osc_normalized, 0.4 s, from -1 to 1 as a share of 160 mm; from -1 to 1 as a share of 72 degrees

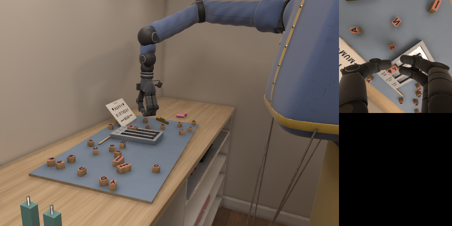R 675 -263 101, 1 1 -100, -70 71 0, 18, tips 0 -21 158, 15 20 160, -15 19 160. Base. Camera 328 868 455, 19 -94 -28, -98 -21 5

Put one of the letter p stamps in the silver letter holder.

[-0.197, -0.205, 0.042, 0.006, 0.001, -0.520, 0.77, 0.000, 0.000, 0.000, 0.000, 0.000, 0.000, 0.000, 0.000, 0.000, 0.000, 0.000, 0.000]
